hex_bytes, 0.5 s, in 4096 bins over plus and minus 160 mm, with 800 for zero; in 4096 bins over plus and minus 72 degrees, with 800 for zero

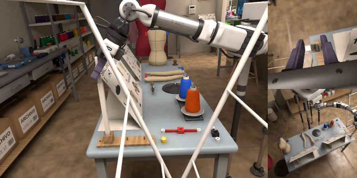R -138 180 597, -58 82 2, 3 0 100, 31. Base. Camera 467, -3 38 92, 100 8 0

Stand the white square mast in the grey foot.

7E47FD827800800800FFF800800800
